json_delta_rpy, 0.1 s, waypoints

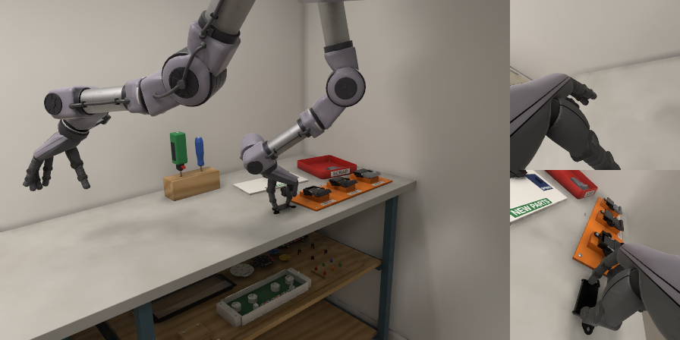R 138 -360 822, -1 0 -100, -77 -64 1, 22, tips 14 20 124, 23 72 126, 5 44 71, -11 40 63, -27 38 57. L 623 5 996, 0 0 -100, -100 0 0, 96, tips 15 12 123, 26 -105 124, 5 -106 125, -16 -106 122, -40 -102 103. Base. Camera -12 842 1298, 18 -94 -29, -98 -18 -3

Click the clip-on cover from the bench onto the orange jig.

{"right": {"position": {"x": 0.0, "y": 0.0, "z": 10.0}, "rotation": {"roll": 0.3, "pitch": -0.4, "yaw": 0.8}, "grip": 0.08, "thumb": {"thumb_x": 1.0, "thumb_y": 12.0, "thumb_z": -2.0}, "index": {"index_x": -1.0, "index_y": -11.0, "index_z": -3.0}, "middle": {"middle_x": 0.0, "middle_y": 0.0, "middle_z": -3.9}, "ring": {"ring_x": 0.0, "ring_y": 0.0, "ring_z": -3.9}, "little": {"little_x": 0.0, "little_y": 0.0, "little_z": -1.6}}, "left": {"position": {"x": -0.1, "y": -0.2, "z": 0.0}}, "base": {"forward": -0.2, "left": 0.0, "turn_left": 0.0}}
